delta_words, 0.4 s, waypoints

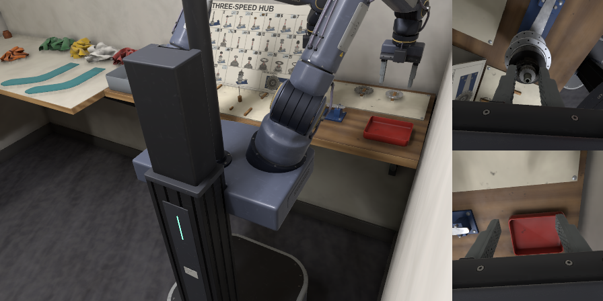R 488 521 1030, 0 100 0, 86 0 -51, 72. L 252 496 1112, 0 100 0, -18 0 -98, 28. Base. Camera 1501, -5 58 81, 100 9 0

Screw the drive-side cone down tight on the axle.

R right 0 L down 1 ccw 53 B500500500
